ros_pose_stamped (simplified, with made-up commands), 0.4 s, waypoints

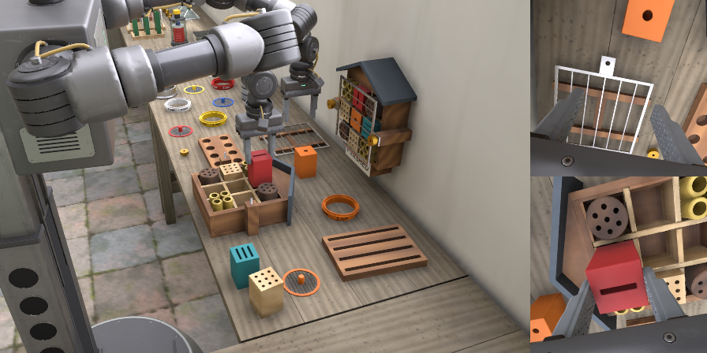R 467 49 949, 0 0 -100, -99 -11 0, 51. L 640 262 949, 0 0 -100, -100 -7 0, 74. Base. Camera 231 -1013 1585, 19 82 -54, 97 -23 0
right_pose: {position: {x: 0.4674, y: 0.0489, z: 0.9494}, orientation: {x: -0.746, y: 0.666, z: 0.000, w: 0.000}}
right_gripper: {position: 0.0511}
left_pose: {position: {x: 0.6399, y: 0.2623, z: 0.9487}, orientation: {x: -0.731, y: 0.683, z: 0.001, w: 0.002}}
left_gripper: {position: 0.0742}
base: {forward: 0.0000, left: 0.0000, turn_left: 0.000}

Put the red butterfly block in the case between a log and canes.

right_pose: {position: {x: 0.4679, y: 0.0487, z: 0.9332}, orientation: {x: -0.746, y: 0.666, z: 0.000, w: 0.000}}
right_gripper: {position: 0.0413}
left_pose: {position: {x: 0.6399, y: 0.2624, z: 0.9487}, orientation: {x: -0.731, y: 0.683, z: 0.001, w: 0.002}}
